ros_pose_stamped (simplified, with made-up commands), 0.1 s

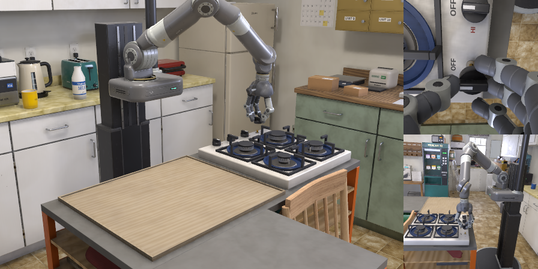R 403 404 119, -6 0 -100, -100 2 6, 30, tips 0 -25 177, 30 13 176, 0 29 179, -30 13 176. Base. Camera 1625 -1164 645, -68 67 -30, 70 71 0
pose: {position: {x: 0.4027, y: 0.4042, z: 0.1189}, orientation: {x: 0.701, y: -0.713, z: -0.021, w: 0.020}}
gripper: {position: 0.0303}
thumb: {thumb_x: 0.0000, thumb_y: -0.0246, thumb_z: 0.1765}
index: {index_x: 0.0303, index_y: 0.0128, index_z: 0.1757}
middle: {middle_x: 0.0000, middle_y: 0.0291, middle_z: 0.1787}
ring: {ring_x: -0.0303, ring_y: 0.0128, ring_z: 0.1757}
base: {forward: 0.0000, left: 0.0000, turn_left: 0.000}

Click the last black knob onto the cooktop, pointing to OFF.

pose: {position: {x: 0.4031, y: 0.4041, z: 0.1193}, orientation: {x: 0.699, y: -0.714, z: -0.022, w: 0.017}}
gripper: {position: 0.0152}
thumb: {thumb_x: 0.0000, thumb_y: -0.0142, thumb_z: 0.1733}
index: {index_x: 0.0303, index_y: 0.0129, index_z: 0.1757}
middle: {middle_x: 0.0000, middle_y: 0.0099, middle_z: 0.1732}
ring: {ring_x: -0.0303, ring_y: 0.0130, ring_z: 0.1757}
